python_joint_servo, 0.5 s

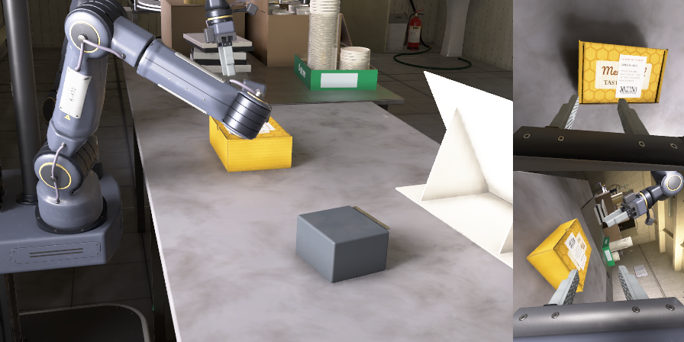R joints 23 15 -8 94 -120 -94 -15, 449 -246 185, 26 95 -16, 27 9 96, 60. L joints -54 25 -35 73 2 82 19, 468 50 199, 13 -18 -98, -4 -98 17, 60. Torso joints 327. Base. Camera 116 -1559 532, 24 91 -35, 97 -25 2
right.servo_j([0.406, 0.253, -0.140, 1.640, -2.087, -1.632, -0.267])
right.gripper.move(0.060)
left.servo_j([-0.934, 0.432, -0.605, 1.276, 0.034, 1.438, 0.330])
left.gripper.move(0.060)
torso.move(0.327)
base.move(0.000, 0.000, 0.000)

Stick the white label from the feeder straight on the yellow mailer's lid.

finish()
